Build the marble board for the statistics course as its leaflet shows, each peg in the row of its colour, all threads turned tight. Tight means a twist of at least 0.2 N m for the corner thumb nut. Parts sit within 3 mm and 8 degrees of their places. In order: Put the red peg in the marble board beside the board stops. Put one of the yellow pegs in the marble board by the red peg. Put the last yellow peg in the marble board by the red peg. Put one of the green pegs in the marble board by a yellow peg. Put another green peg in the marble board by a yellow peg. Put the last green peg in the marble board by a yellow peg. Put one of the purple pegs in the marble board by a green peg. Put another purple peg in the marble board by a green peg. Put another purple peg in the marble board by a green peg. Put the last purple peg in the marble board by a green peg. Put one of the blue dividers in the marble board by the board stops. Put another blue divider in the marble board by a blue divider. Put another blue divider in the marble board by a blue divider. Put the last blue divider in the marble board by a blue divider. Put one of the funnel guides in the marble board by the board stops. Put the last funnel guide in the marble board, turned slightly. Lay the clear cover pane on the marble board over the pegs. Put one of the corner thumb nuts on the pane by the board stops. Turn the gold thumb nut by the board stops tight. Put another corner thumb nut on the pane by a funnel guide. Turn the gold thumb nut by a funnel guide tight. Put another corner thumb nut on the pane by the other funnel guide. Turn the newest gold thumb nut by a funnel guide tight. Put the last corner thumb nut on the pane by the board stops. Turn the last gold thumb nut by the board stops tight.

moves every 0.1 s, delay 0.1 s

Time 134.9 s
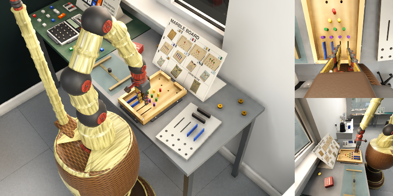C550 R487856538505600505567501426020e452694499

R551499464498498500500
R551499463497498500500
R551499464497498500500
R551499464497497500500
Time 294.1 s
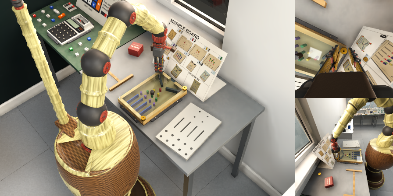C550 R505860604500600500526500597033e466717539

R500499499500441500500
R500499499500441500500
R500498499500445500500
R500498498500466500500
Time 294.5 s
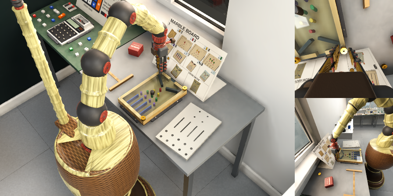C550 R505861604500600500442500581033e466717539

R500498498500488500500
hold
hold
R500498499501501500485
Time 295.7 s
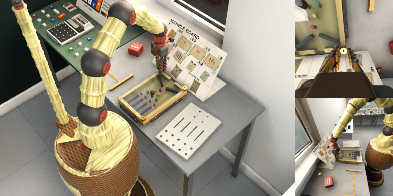C550 R505860604500600501458500591023e466717539

R500499498500559501504
R499499498500559501500
R499499498500559501500
R499499498500559501500
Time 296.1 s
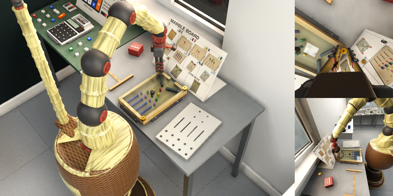C550 R505860604500600500534499594023e466717539

R499499498500559501500
R499499499500559501500
R499499499500559501500
R499499499501559501500
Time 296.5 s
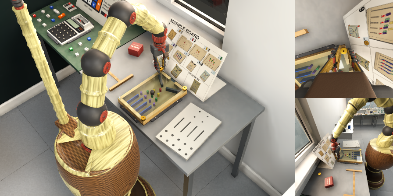C550 R505860604501600500595499532023e466717539

R499499499501559501500
R499499499501559501500
R499499499501559501500
R499499500501559501500
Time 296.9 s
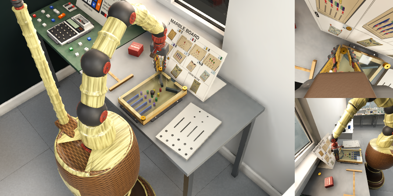C550 R505860604501600500578499437023e466717539

R499499500501559501500
R499499500501559501500
R500499500501559501500
R500499500501559501500
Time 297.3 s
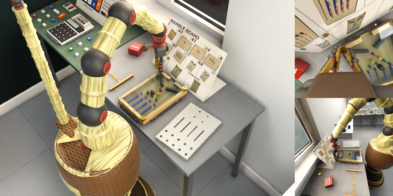C550 R505861604500600499500499400023e466717539

R500499500501559500500
R500499500501559500500
R500499499502559500500
R500499499501560500500
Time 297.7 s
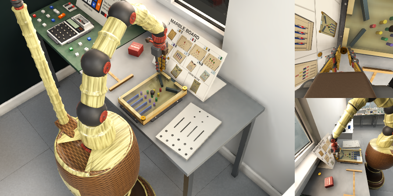C550 R505861604500600500422500438023e466717539

R500499499501560500500
R500499499501559500500
R500499499501555500500
R500499499500534500500
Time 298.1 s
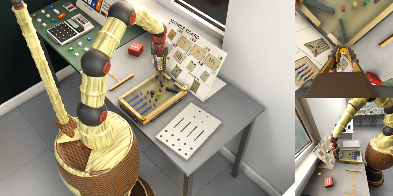C550 R505861604500600500401500511023e466717539

R500499499500512500500
hold
hold
R500499498500499500510
hold
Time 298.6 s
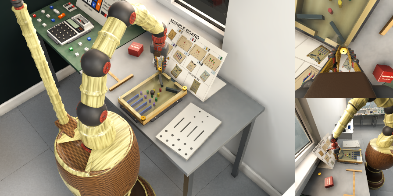C550 R505861604500600500405500531023e466717539

hold
hold
R500498499500499500500
R500497500500494500500
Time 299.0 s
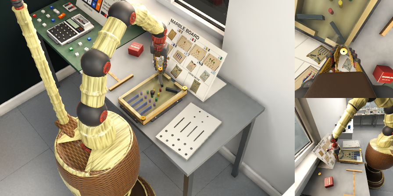C550 R505861604500600500405500530033e466717539

R500498500501474500500
R500498499500452500500
R500498498500443500500
R500498499500441500500
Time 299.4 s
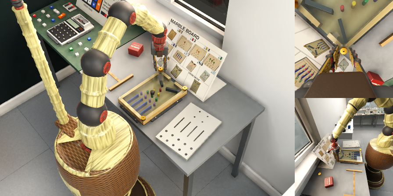C550 R505861604500600500402500481033e466717539

R500498498500441499500
R500498499500441499500
R500498499500441500500
R500499499500441500500
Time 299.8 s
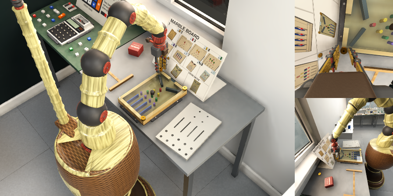C550 R505861604501600500453500412033e466717539

R500499499500441500500
R500498498500441500500
R500498498500441499500
R500498499500441499500
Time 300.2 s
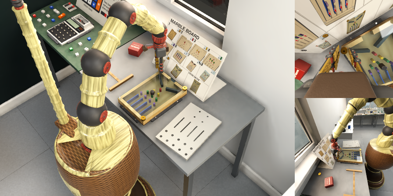C550 R505861604500600500530500404033e467717539

R500498499500441500500
R500498499500441500500
R500498499500441499500
R500498499500441499500
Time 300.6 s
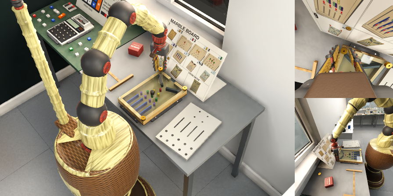C550 R505861604500600500593500463033e467717539

R500498498500441499500
R500499498500441500500
R500499499500441500500
R500498499500441499500
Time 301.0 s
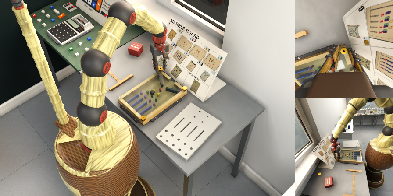C550 R505861604500600500587500550033e466717539

R500498499500441499500
R499498499500441500500
R500498499500441500500
R500498499500441499500
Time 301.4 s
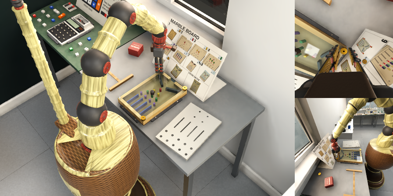C550 R505861604500600500504500600033e466717539

R500498498500441499500
R500498498500445500500
R500498499500466500500
R500499499500488500500
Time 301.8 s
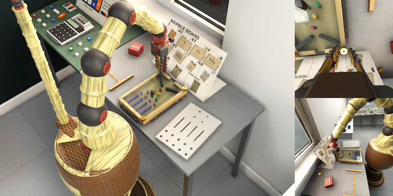C550 R505861604500600500434500575033e466717539

hold
hold
R500498499501501500486
hold
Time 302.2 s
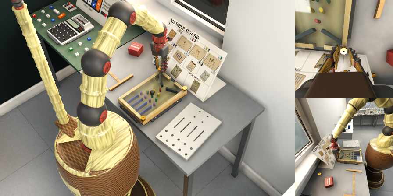C550 R505861604500600500426500567033e466717539

hold
R500498499500501500500
hold
R500498499500505500500
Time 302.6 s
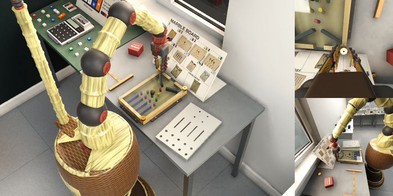C550 R505861604500600500427500568030e466717539

R500498499500526500500
R500498499500548500492
R500498499501557501500
R500498499501559501500
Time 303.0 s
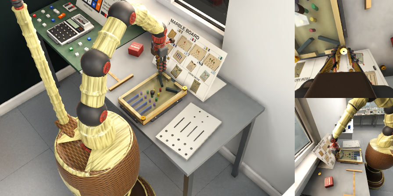C550 R505861604500600500467500595023e466717539

R500498499500559500504
R500498498500559500500
R500498498500559501500
R500498498501559501500
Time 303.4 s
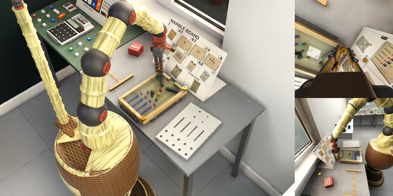C550 R505861604501600500554500584023e466717539

R500498498501560501500
R500498498500560501500
R499498499500559501500
R499498499500559501500
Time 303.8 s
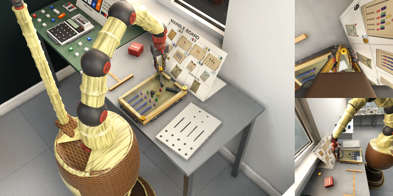C550 R505861604501600501598499521023e466717539

R499498499500559501500
R499498499501559501500
R499498499501559501500
R499498499501559501500
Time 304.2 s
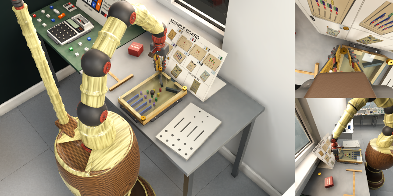C550 R505861604501600500578499437023e466717539

R499498499501559501500
R499498499501559501500
R500498499501559501500
R500498499501559501500
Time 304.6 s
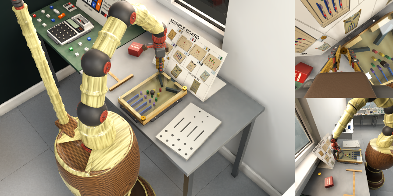C550 R505861604501600499499499400023e466717540

R500498499501559500500
R500498499501559500500
R500498499501559500500
R500498499501559500500
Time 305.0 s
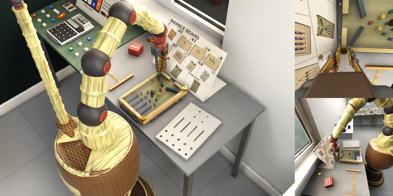C550 R505861604500600500415500447023e467717539

R500498499501559500500
R500498499501555500500
R500498499500535500500
hold
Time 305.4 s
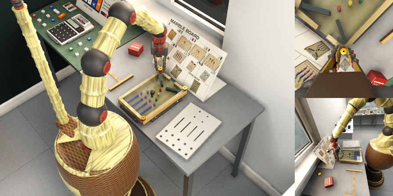C550 R505861604500600500402500520023e466717539

R500498499500502500500
hold
hold
R500498499500499500510
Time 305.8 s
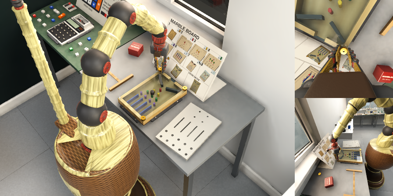C550 R505861604500600500405500531023e466717539

hold
hold
hold
R500498499500499500500
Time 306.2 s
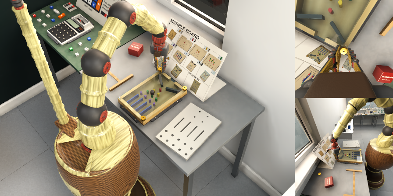C550 R505861604500600500405500530025e466717539

R500499499500494500500
R500499499500474500500
R500498498500453500500
R500498498500443500500
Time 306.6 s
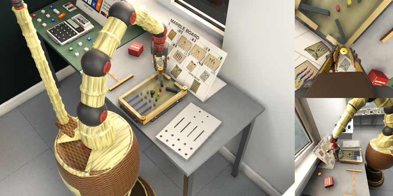C550 R505861604500600500400500503033e467717540

R500498498500441500500
R500498499500441499500
R500498499500441499500
R499498499500441500500
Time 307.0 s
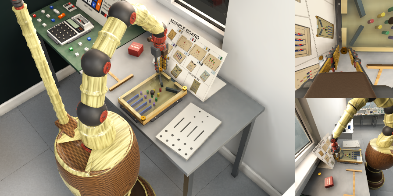C550 R505861604501600500435501424033e466717539

R500499499500441500500
R500499499500441500500
R500498498500441500500
R500498498500441499500
